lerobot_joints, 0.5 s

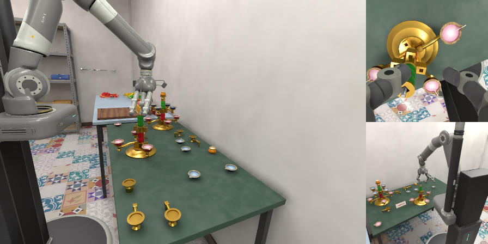R joints -35 14 -18 117 -13 60 105, 486 136 245, -2 -4 -100, -28 -96 5, 42, tips 0 -34 176, 30 124 157, 0 31 178, -30 125 157. Torso joints 734. Base. Camera 493 -761 455, 20 94 -28, 98 -19 5
{"j1.pos": -35.0, "j2.pos": 14.5, "j3.pos": -18.0, "j4.pos": 116.5, "j5.pos": -13.2, "j6.pos": 60.3, "j7.pos": 105.5, "grip.pos": 28, "thumb_x.pos": 0.0, "thumb_y.pos": -33.9, "thumb_z.pos": 175.7, "index_x.pos": 30.3, "index_y.pos": 124.3, "index_z.pos": 157.1, "middle_x.pos": 0.0, "middle_y.pos": 31.5, "middle_z.pos": 177.7, "ring_x.pos": -30.3, "ring_y.pos": 124.6, "ring_z.pos": 157.1, "t1.pos": 734.0, "forward.pos": 0.0, "left.pos": 0.0, "turn_left.pos": 0.0}

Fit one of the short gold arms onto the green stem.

{"j1.pos": -24.8, "j2.pos": 17.0, "j3.pos": -25.0, "j4.pos": 122.4, "j5.pos": -6.3, "j6.pos": 51.2, "j7.pos": 108.0, "grip.pos": 28, "thumb_x.pos": 0.0, "thumb_y.pos": -34.3, "thumb_z.pos": 175.8, "index_x.pos": 30.3, "index_y.pos": 124.4, "index_z.pos": 157.0, "middle_x.pos": 0.0, "middle_y.pos": 32.4, "middle_z.pos": 177.8, "ring_x.pos": -30.3, "ring_y.pos": 124.3, "ring_z.pos": 157.4, "t1.pos": 734.0, "forward.pos": 0.0, "left.pos": 0.0, "turn_left.pos": 0.0}
